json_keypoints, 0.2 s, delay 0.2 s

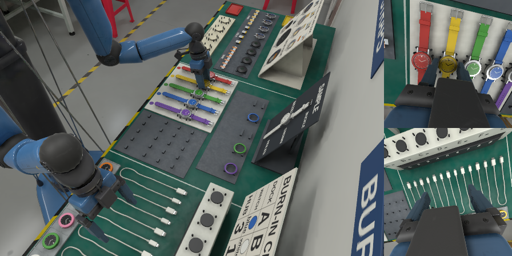R 527 -227 191, 38 0 -92, -2 -100 0, 94. L 412 464 28, 24 1 -97, 6 -100 0, 47. Camera 796 -383 858, -29 56 -78, 88 48 2
{"right": {"points": [481.1, -226.1, 301.4, 528.2, -169.7, 190.7, 526.4, -283.7, 190.5]}, "left": {"points": [383.8, 462.4, 144.7, 414.4, 430.7, 28.2, 410.1, 497.5, 28.1]}}

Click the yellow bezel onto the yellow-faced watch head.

{"right": {"points": [480.8, -226.5, 301.7, 528.0, -170.1, 191.0, 526.1, -284.1, 190.8]}, "left": {"points": [395.6, 462.9, 151.7, 416.0, 425.1, 33.1, 410.9, 503.2, 33.1]}}
